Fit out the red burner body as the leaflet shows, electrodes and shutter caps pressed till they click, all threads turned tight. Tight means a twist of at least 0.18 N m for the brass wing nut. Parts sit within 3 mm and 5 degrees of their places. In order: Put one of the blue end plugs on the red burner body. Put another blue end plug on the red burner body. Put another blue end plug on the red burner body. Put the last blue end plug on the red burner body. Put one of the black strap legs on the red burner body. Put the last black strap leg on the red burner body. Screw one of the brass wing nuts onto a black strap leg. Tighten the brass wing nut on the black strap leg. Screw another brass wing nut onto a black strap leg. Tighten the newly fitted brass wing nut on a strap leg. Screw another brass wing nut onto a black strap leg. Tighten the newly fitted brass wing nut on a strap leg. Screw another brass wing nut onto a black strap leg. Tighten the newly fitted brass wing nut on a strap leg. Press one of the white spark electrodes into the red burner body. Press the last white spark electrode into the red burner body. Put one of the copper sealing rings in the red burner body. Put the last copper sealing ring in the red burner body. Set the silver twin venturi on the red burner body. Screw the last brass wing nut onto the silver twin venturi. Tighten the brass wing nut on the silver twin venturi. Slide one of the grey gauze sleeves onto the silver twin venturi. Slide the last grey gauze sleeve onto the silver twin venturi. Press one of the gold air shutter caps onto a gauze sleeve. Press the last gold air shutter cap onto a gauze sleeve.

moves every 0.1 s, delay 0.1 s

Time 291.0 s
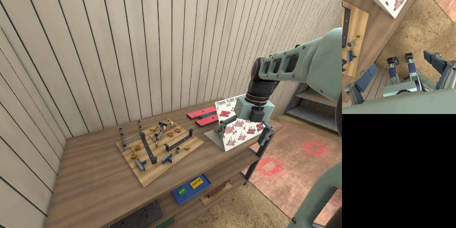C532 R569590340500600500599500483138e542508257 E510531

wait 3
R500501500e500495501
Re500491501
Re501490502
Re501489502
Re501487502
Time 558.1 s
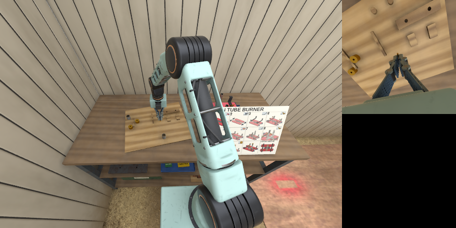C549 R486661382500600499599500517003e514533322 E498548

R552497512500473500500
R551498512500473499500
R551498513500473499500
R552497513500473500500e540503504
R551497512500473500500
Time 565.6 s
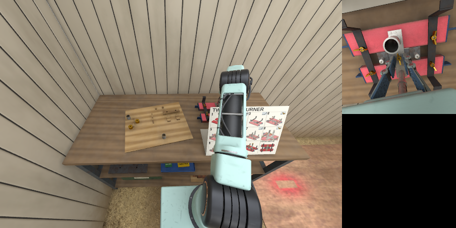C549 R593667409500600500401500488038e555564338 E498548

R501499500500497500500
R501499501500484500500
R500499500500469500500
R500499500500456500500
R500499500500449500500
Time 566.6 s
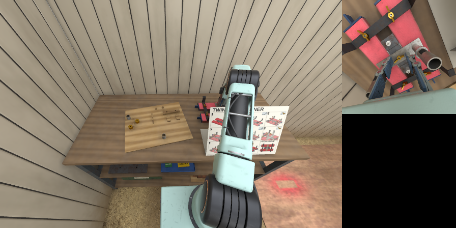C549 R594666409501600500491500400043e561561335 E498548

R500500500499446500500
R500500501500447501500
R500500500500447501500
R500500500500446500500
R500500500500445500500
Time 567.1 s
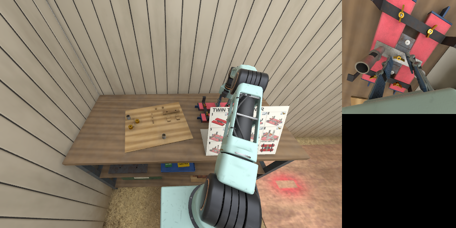C549 R594666409500600500574500432043e565561333 E498548

R500500500500445500500
R500500500500446500500
R500500500500446500500
R500501500500445500500
R500501500500446500500
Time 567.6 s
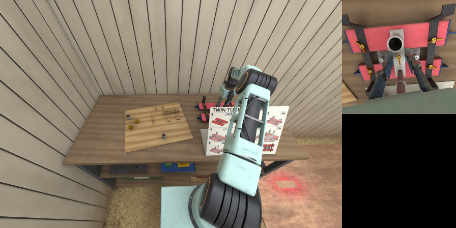C549 R594666410501600501596499530043e570561331 E498548

R500500500499446500500
R499500500499446500500
R499501500500447500500
R500500500500453500500
R500499500500462500500e510505497
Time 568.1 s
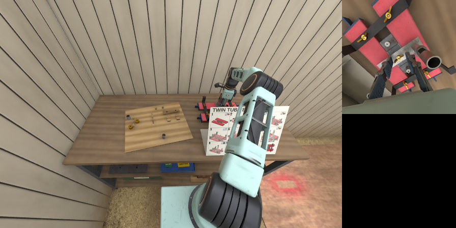C549 R593666409500600500524500597043e575563329 E498548

R500500500500478501500
R501501500500492501460
R500500500500499500460
R499499500500501500460
R499499500500501500464
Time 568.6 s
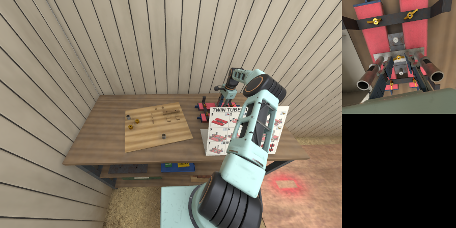C549 R594666409500600500487500599036e577565328 E498548

hold
hold
R499499500500503500500
R499499500500516500500
R499499500500531500500
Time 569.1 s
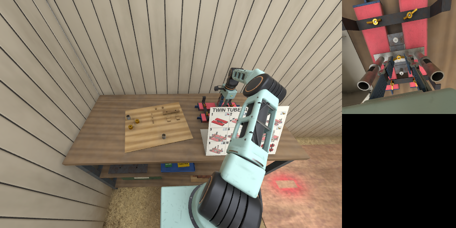C549 R594666409500600500489500599035e577565328 E498548

R499499500501543500500
R499500501501551500500
R499500501500554500500
R500500501500553499500
R500500501500554499500
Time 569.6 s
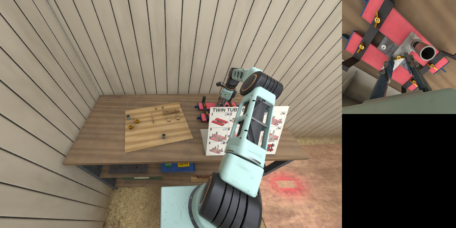C549 R594666409500600500573500569035e572563331 E498548

R500500501500554500500
R500500501501554499500
R500500501501555499500
R501500501500554499500
R501500501500554499500
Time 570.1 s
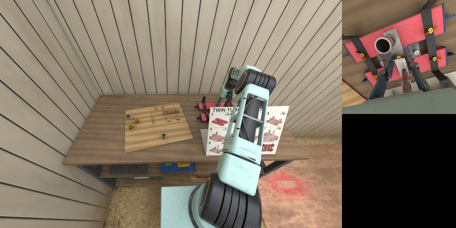C549 R593666409500600500599500484035e568561332 E498548

R501500501500554499500
R501500501500554499500
R501500501500554499500
R501500501500554499500
R502500500500554499500
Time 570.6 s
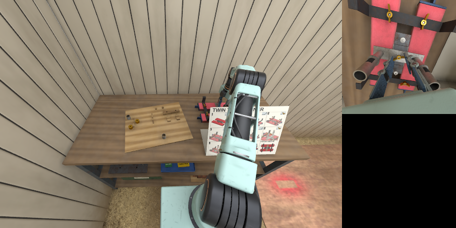C549 R593666409500600500527500404035e562562335 E498548

R502500500499554499500
R502500500499554499500
R502500500499554499500
R501500500499554499500
R501500499499553500500
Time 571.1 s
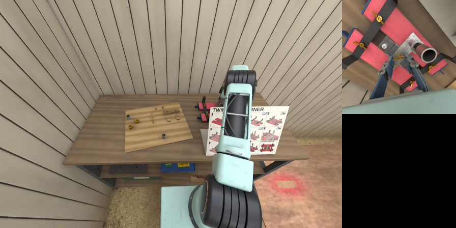C549 R593666410500600500431500428035e557563337 E498548

R501500499500554500500
R501500499500553500500
R501500499499547500500
R501500499499538500500
R501500499500522500500
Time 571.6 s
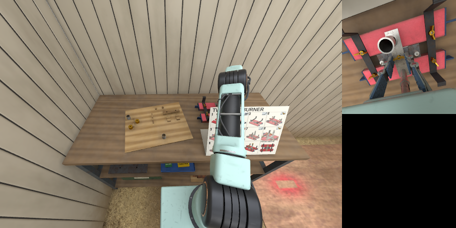C549 R594666409499600500400499508035e554564338 E498548

hold
R501500499500501500500
hold
R500500499500500500510
R500500499500500500508
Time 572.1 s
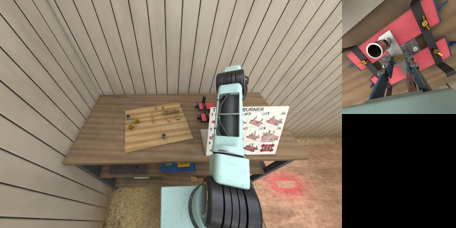C549 R594666409499600500404499527035e553565338 E498548

hold
hold
R500500500500497500500
R500500500500483500500
R500500500500468500500
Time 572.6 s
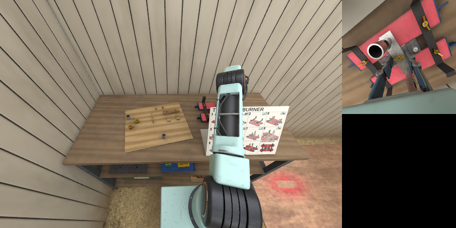C549 R594666409499600500403499522043e553564338 E498548

R500500500500456500500
R500499500500449500500
R500499501500446500500
R500500500500446500500e511497496
R500500500500447500500
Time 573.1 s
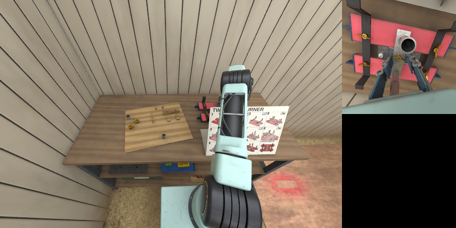C549 R594666409500600500416500446043e556563337 E498548

R500500500500446500500
R500500500500446500500
R500500499500446500500
R500500500500446500500
R500500500500446500500
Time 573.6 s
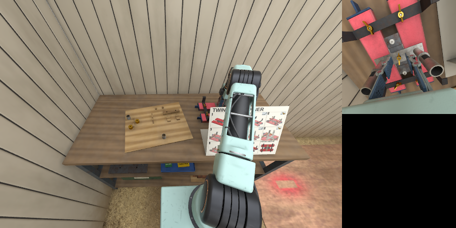C549 R594666409501600500513500401043e562561335 E498548

R500500500499446500500
R500500500499446500500
R500500500500446500500
R500500500500446501500
R500500500500446501500
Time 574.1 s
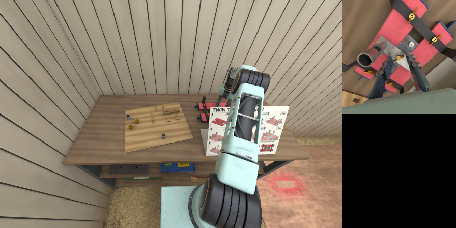C549 R594666409501600500592499461043e567561332 E498548

R500501500500446500500
R500500500500447500500
R500500500500447500500
R500500500500446500500
R500501500500447500500
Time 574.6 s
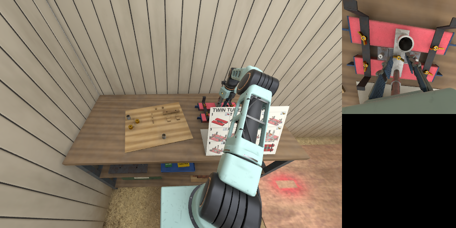C549 R594666409500600501587500550043e571562331 E498548

R499500500500453500500
R500500500500462500500e509504497
R500500500500478500500
R500500500500493500460
R499500500500499500460
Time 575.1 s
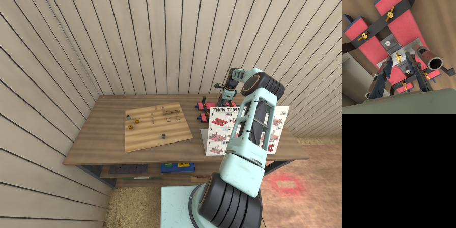C549 R594666409500600501528499596043e575564329 E498548

R500500500500500500460
R501500500500500500466
hold
hold
hold
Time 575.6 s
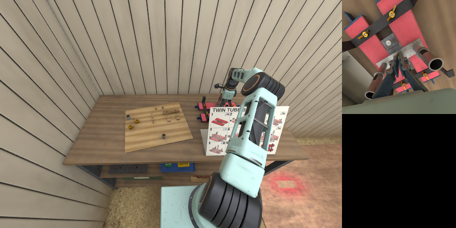C549 R594666409500600501526499596004e576564329 E498548

hold
R500500500500503500500
R500500500500517500500
R500500500500532500500
R500500500500544500500
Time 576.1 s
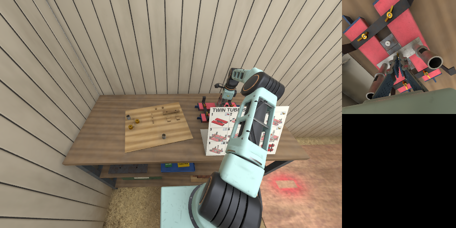C549 R594666409500600501537500593003e575564329 E498548

R500500500500551500500
R500500500500554500500
R500500500500555500500
R500500500500555499500
R500500500500555499500
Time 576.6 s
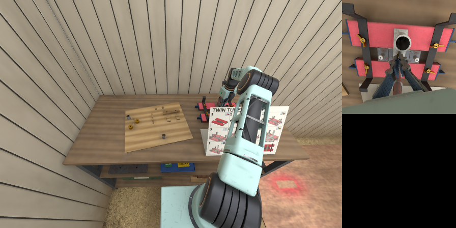C549 R594666409500600501597500524003e570562331 E498548

R501500500500555500500
R501500500500555500500
R501500500500554500500
R501500500500555500500
R501500500500555500500
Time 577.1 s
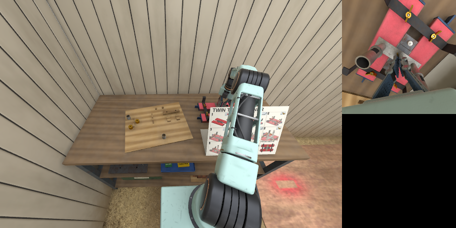C549 R594666409500600500562500422003e564561334 E498548

R501500500499555499500
R501500500499555500500
R501500500500554500500
R501500500500554499500e493501502
R501500500500555499500
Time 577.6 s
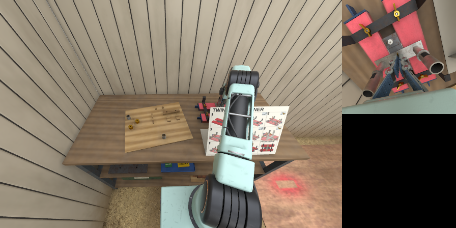C549 R593666409500600499463499407003e559563336 E498548

R501500499500554499500
R501500499500555499500
R501500499500555499500
R501500499499554500500
R501500499499548500500
